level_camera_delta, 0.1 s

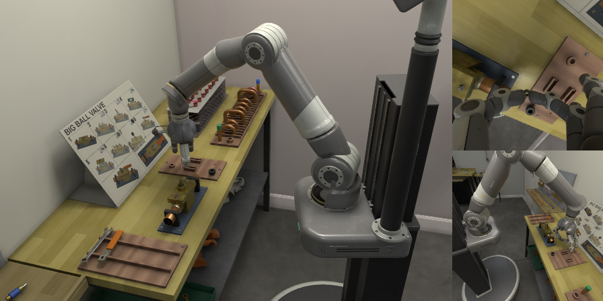R -184 851 1335, 0 100 1, -18 -1 98, 4, tips 0 -16 158, 30 98 175, 0 12 160, -30 95 176. Base. Camera 932, -2 52 85, 100 4 0

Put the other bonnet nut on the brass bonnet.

R504488466500462500496t500506497i500496502m500492495r500500500 B500500500
